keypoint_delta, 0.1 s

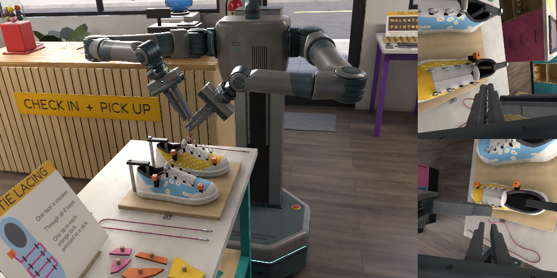R -113 552 1348, 45 88 -13, -85 47 23, 14. L -100 577 1307, -70 69 19, -67 -72 18, 5. Base. Camera 1574, -3 43 90, 100 6 0

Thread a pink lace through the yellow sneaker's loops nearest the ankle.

R507518491499501500499501500 L500500500503503499497497501 B500500500
